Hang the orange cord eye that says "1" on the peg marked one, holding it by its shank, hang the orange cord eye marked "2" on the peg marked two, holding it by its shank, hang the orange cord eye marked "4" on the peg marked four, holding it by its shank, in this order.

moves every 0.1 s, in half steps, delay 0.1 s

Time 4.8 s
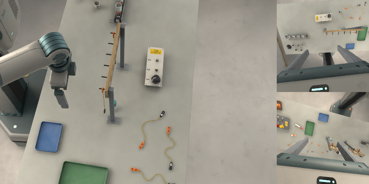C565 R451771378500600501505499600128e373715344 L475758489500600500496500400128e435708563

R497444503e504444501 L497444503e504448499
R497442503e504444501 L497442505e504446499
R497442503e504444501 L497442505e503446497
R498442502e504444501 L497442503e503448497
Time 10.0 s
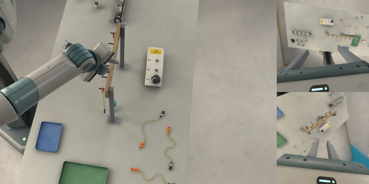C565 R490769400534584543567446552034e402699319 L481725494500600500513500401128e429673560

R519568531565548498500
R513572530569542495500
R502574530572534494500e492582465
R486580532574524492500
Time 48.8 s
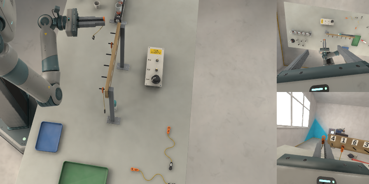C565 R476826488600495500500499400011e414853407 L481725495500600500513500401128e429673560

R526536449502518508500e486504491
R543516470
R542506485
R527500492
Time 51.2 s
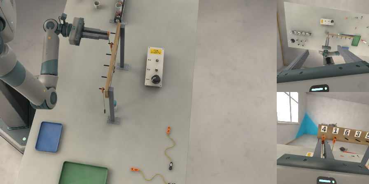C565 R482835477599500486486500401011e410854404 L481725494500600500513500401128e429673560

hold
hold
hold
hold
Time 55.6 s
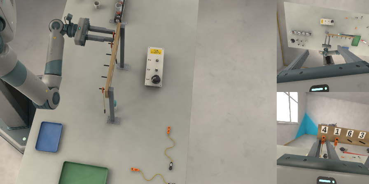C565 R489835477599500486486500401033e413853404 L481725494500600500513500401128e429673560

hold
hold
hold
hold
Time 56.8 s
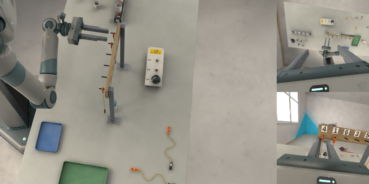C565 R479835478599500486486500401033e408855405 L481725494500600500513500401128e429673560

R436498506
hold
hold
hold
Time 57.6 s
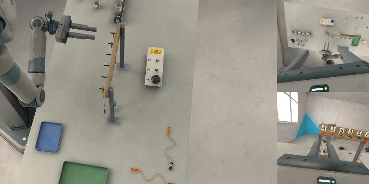C565 R467835480599500486486500401033e396858408 L481725494500600500513500401128e429673560

R496498499
hold
hold
hold
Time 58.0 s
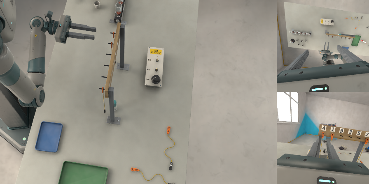C565 R466835480599500486486500401033e396858408 L481725495500600500513500401128e429673560

hold
hold
hold
hold
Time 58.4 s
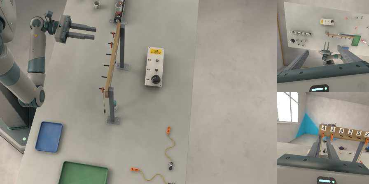C565 R466835480599500486486500401033e395858408 L481725495500600500513500401128e429673560

hold
hold
hold
hold
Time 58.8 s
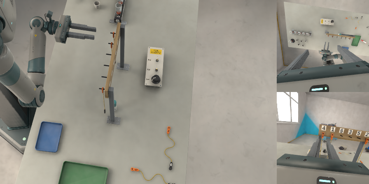C565 R466835480599500486486500401033e395858408 L481725495500600500513500401128e429673560

done
